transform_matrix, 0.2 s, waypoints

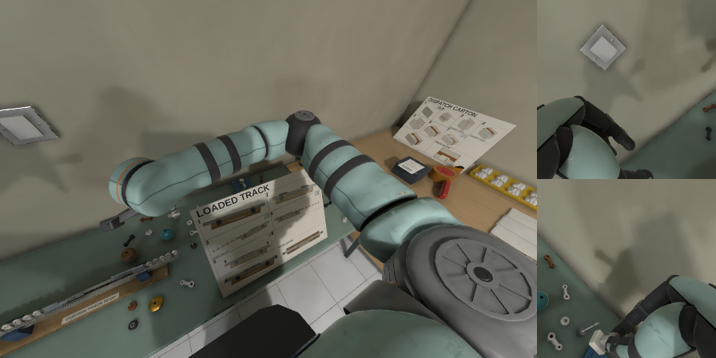R 451 18 275, 4 -4 -100, 100 -4 4, 0, tips 13 32 104, 15 43 105, 5 38 52. L 433 281 426, 0 0 -100, -99 -12 0, 14, tips 13 -21 104, 13 -58 105, 6 -37 62. Base. Head -30 41. Camera 105 -39 647, 61 -38 -70, -50 -87 4
right matrix: 0.044 0.998 0.043 0.451 0.998 -0.042 -0.039 0.018 -0.037 0.045 -0.998 0.275; gripper: 0.000; thumb: 0.013 0.032 0.104; index: 0.015 0.043 0.105; middle: 0.005 0.038 0.052
left matrix: 0.121 -0.993 0.002 0.433 -0.993 -0.121 0.000 0.281 0.000 -0.002 -1.000 0.426; gripper: 0.014; thumb: 0.013 -0.021 0.104; index: 0.013 -0.058 0.105; middle: 0.006 -0.037 0.062
base: 0.000 0.000 0.000
head: -0.521 0.712

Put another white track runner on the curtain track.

right matrix: 0.160 0.986 0.047 0.458 0.986 -0.159 -0.042 0.052 -0.034 0.053 -0.998 0.148; thumb: 0.014 0.039 0.102; index: 0.015 0.036 0.103; middle: 0.005 0.038 0.053
left matrix: 0.121 -0.993 0.005 0.433 -0.993 -0.121 0.000 0.279 0.001 -0.005 -1.000 0.426; index: 0.013 -0.057 0.105; middle: 0.006 -0.037 0.061
head: -0.519 0.712
